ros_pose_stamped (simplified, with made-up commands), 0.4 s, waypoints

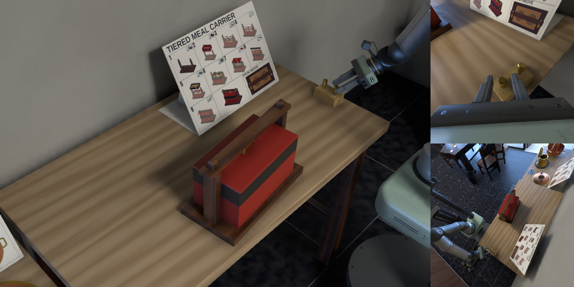R 458 -37 849, 52 62 -59, 76 -64 0, 34. Base. Camera -253 1242 1849, 53 -52 -67, -69 -72 1
pose: {position: {x: 0.4584, y: -0.0366, z: 0.8489}, orientation: {x: -0.808, y: -0.375, z: -0.412, w: 0.193}}
gripper: {position: 0.0344}
base: {forward: 0.0000, left: 0.0000, turn_left: 0.000}

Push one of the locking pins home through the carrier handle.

pose: {position: {x: 0.4585, y: -0.0369, z: 0.8488}, orientation: {x: -0.808, y: -0.375, z: -0.412, w: 0.193}}
gripper: {position: 0.0004}
